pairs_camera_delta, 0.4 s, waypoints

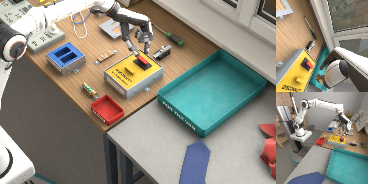R 13 -166 1802, 26 95 19, 87 -32 38, 8, tips 22 45 176, 22 87 178, 9 62 105, -14 57 94, -30 55 85. Base. Camera 1394, 0 -66 -75

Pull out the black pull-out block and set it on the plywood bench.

position x=+11 y=-20 z=+22 rotation rx=+1.4 ry=+1.3 rz=-10.2 grip=+1 index index_x=+0 index_y=+1 index_z=+0 middle middle_x=+0 middle_y=+0 middle_z=+0 ring ring_x=+0 ring_y=+0 ring_z=+0 little little_x=+0 little_y=+0 little_z=+0 | base forward=+0 left=+0 turn_left=+0.0
